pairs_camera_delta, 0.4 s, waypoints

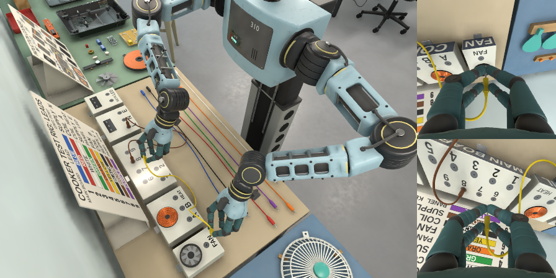R -188 50 901, -41 73 54, 77 60 -23, 0, tips 19 -5 131, 19 7 131, -19 12 131, -19 -10 131. L 29 248 775, -35 81 47, 51 59 -62, 0, tips 18 5 131, 19 -7 131, -19 -12 132, -19 10 132. Base. Camera 912, 4 -60 -80

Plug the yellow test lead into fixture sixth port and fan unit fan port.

R: position x=-13 y=+39 z=+13 rotation rx=-6.2 ry=+0.7 rz=+2.5 thumb thumb_x=+0 thumb_y=+3 thumb_z=-1 index index_x=+0 index_y=-5 index_z=-2 middle middle_x=+0 middle_y=-9 middle_z=-3 ring ring_x=+0 ring_y=+8 ring_z=-3 | L: position x=-13 y=+19 z=+16 rotation rx=+1.0 ry=-6.0 rz=+0.9 thumb thumb_x=+0 thumb_y=-3 thumb_z=-1 index index_x=+0 index_y=+5 index_z=-2 middle middle_x=+0 middle_y=+8 middle_z=-3 ring ring_x=+0 ring_y=-8 ring_z=-3 | base forward=+0 left=+0 turn_left=+0.0
